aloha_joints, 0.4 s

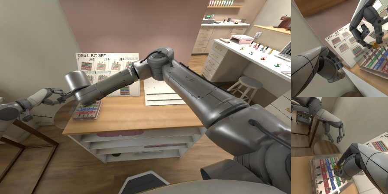R joints 94 13 -89 93 50 -59 80, 599 251 83, 4 3 -100, 81 58 5, 7, tips 16 34 134, 17 66 135, 7 49 68, -11 47 60. L joints 13 56 -3 109 81 -40 -19, 669 382 76, 47 -33 -82, -67 47 -57, 15, tips 16 -35 134, 24 -66 136, 6 -66 135, -11 -67 131. Torso joints 638. Base. Head -14 45. Camera 134 -16 519, 68 -17 -71, -24 -97 0
[0.231, 0.978, -0.050, 1.898, 1.408, -0.698, -0.340, 0.14, 0.016, -0.035, 0.134, 0.024, -0.066, 0.136, 0.006, -0.066, 0.135, -0.011, -0.067, 0.131, 1.640, 0.234, -1.558, 1.630, 0.879, -1.036, 1.388, 0.07, 0.016, 0.034, 0.134, 0.017, 0.066, 0.135, 0.007, 0.049, 0.068, -0.011, 0.047, 0.060, 0.638, 0.000, 0.000, 0.000, -0.244, 0.785]

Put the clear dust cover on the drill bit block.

[0.232, 0.978, -0.050, 1.897, 1.408, -0.698, -0.340, 0.14, 0.016, -0.035, 0.135, 0.024, -0.066, 0.136, 0.006, -0.066, 0.136, -0.011, -0.068, 0.131, 1.638, 0.234, -1.558, 1.628, 0.878, -1.034, 1.387, 0.09, 0.016, 0.033, 0.134, 0.017, 0.067, 0.135, 0.007, 0.049, 0.068, -0.011, 0.047, 0.060, 0.638, 0.000, 0.000, 0.000, -0.242, 0.784]
